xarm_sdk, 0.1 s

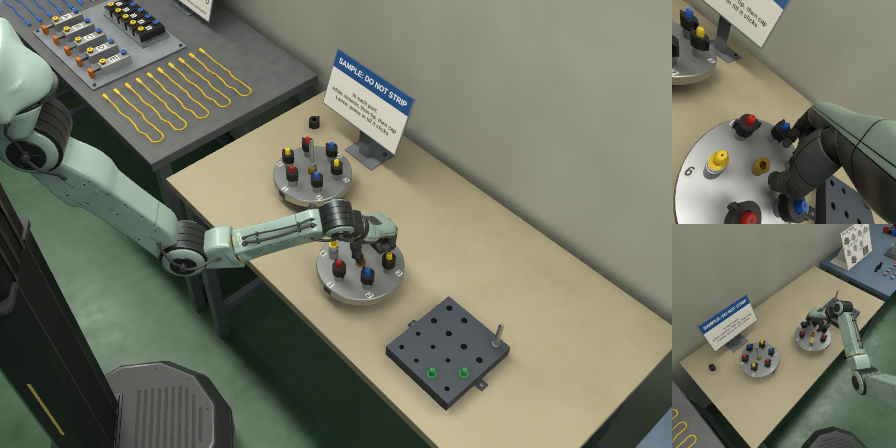R 721 49 979, 0 0 -100, 84 55 0, 29, tips 19 23 149, 19 91 150, 8 52 90, -13 48 80. Base. Camera 502 -1016 2328, 8 65 -75, 99 -13 0
arm.set_servo_cartesian([720.7, 48.9, 979.4, 179.8, 0.1, 123.3])
arm.set_gripper_position(217)
arm.move_thumb(18.9, 23.3, 148.7)
arm.move_index(18.7, 91.5, 150.0)
arm.move_middle(8.3, 52.2, 89.5)
arm.move_ring(-13.5, 48.5, 79.7)
base.move(0.0, 0.0, 0.0)

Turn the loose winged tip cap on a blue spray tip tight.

arm.set_servo_cartesian([705.9, 64.9, 979.1, 180.1, -0.1, 123.5])
arm.set_gripper_position(199)
arm.move_thumb(18.6, 23.6, 148.7)
arm.move_index(19.6, 87.2, 149.1)
arm.move_middle(8.3, 52.2, 89.7)
arm.move_ring(-13.4, 48.5, 79.8)
